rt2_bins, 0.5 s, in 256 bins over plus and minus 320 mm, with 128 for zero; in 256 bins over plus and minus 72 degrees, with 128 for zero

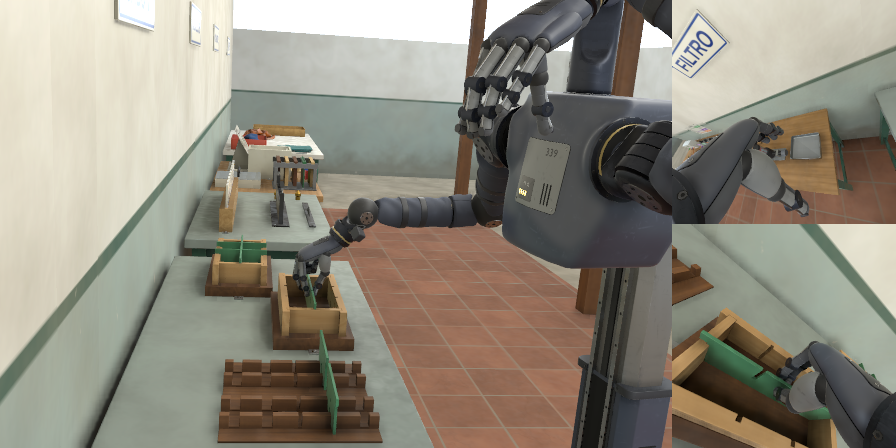R 373 -513 926, 5 -4 -100, 98 -20 6, 0, tips 15 37 124, 24 52 126, 6 53 125, -9 40 60, -20 37 56. L 396 359 1392, 0 0 -100, -95 -31 0, 96, tips 15 12 123, 21 -106 124, 4 -106 125, -13 -107 122, -28 -104 102. Camera 773 1024 1436, -28 -94 -21, -96 27 6

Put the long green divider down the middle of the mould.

0 128 128 134 128 128 128 219 128 121 130 129 134 129 128 133 129 128 128 128 128 128 128 128 128 128 128 128 128 0 128 128 128 128 128 128 128 128 128 128 128 128 128 128 128
